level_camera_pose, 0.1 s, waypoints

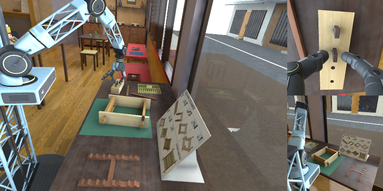R -179 578 1395, -7 100 0, -99 -7 8, 24, tips 0 -25 176, 30 124 158, 0 22 178, -30 125 157. Camera 663, 4 45 89, 100 -9 0
R455644599493600500401493508024t500500500i500500500m500500500r500500500

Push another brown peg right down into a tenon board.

R455644599493600502401493509010t500509499i500501499m500493500
